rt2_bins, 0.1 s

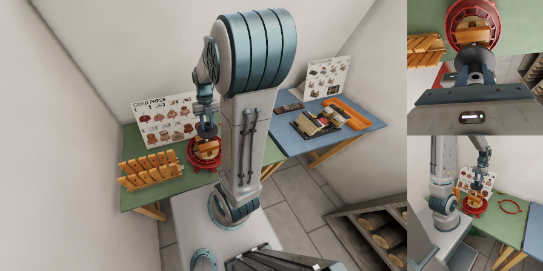R 393 -25 273, -31 1 -95, -3 -100 0, 31. Base. Camera -5 127 763, 57 -19 -80, -32 -95 0

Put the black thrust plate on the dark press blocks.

0 128 128 127 128 128 128 255 128 128 128
